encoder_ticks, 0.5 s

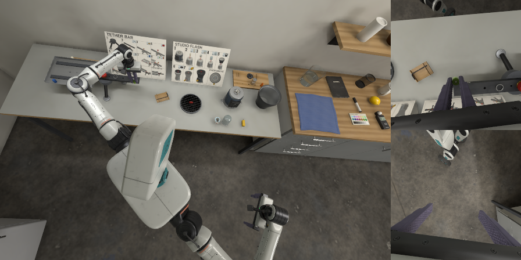R joints 121 90 -101 117 -81 107 -87, 329 -431 254, 0 0 -100, 90 43 0, 128. L joints 20 100 -24 83 99 -87 38, 342 624 188, 0 0 -100, -76 66 0, 18. Torso joints 388. Base. Camera 72 -105 1218, 32 18 -93, 74 -66 12
3424,3072,898,3384,1131,3271,1063,128,2272,3182,1771,2993,3180,1058,2483,18,388,0,0,2048

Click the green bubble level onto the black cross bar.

3423,3071,898,3383,1131,3271,1064,128,2288,3185,1684,2810,3214,1090,2262,0,388,0,0,2048
